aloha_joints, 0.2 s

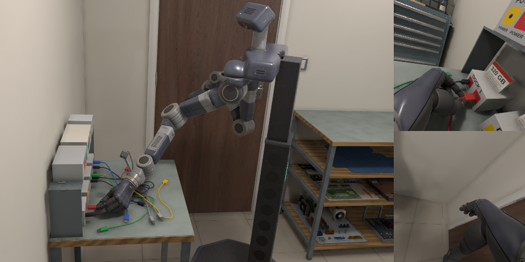R joints 27 5 -3 128 14 -98 -17, 390 -279 134, 0 0 -100, 100 0 0, 96, tips 15 -12 123, 21 106 124, 4 106 125, -13 107 122, -28 104 102. L joints 0 56 109 71 29 -9 -25, 435 659 34, 71 45 -54, 54 -84 0, 0, tips 14 -38 124, 16 -54 124, 6 -44 72, -10 -40 64, -21 -39 57. Torso joints 660. Base. Camera -224 1760 834, 26 -90 -36, -95 -30 8
[0.000, 0.972, 1.907, 1.247, 0.507, -0.159, -0.429, 0.00, 0.014, -0.038, 0.124, 0.016, -0.054, 0.124, 0.006, -0.044, 0.072, -0.010, -0.040, 0.064, -0.021, -0.039, 0.057, 0.469, 0.092, -0.060, 2.237, 0.252, -1.716, -0.291, 1.00, 0.015, -0.012, 0.123, 0.021, 0.106, 0.124, 0.004, 0.106, 0.125, -0.013, 0.107, 0.122, -0.028, 0.104, 0.102, 0.660, 0.000, 0.000, 0.000]

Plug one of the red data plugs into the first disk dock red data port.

[0.004, 0.963, 1.895, 1.239, 0.515, -0.165, -0.426, 0.00, 0.016, -0.055, 0.118, 0.019, -0.039, 0.119, 0.006, -0.044, 0.069, -0.010, -0.040, 0.061, -0.020, -0.040, 0.055, 0.468, 0.092, -0.060, 2.236, 0.251, -1.716, -0.290, 1.00, 0.015, -0.012, 0.123, 0.021, 0.106, 0.124, 0.004, 0.106, 0.125, -0.013, 0.107, 0.122, -0.028, 0.104, 0.102, 0.660, 0.000, 0.000, 0.000]
